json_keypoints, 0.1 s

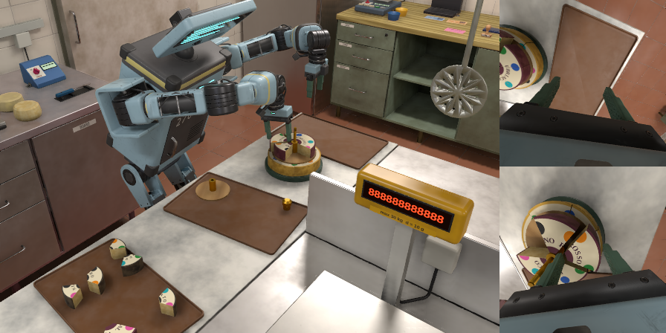R 405 133 115, 14 1 -99, -99 -7 -14, 73. L 427 384 212, 0 0 -100, 1 100 0, 81. Base. Camera 1158 -1268 1003, -45 71 -54, 85 53 -1
{"right": {"points": [388.7, 132.5, 233.5, 451.1, 136.6, 121.1, 359.6, 130.2, 108.3]}, "left": {"points": [427.0, 384.6, 331.9, 427.5, 434.7, 211.6, 426.2, 333.3, 212.1]}, "base": [0.0, 0.0, 0.000]}

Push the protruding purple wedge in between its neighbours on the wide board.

{"right": {"points": [384.8, 131.4, 235.9, 455.0, 136.2, 128.3, 364.7, 129.9, 108.9]}, "left": {"points": [427.4, 384.5, 331.7, 427.9, 434.6, 211.5, 426.6, 333.2, 211.9]}, "base": [0.0, 0.1, 0.000]}
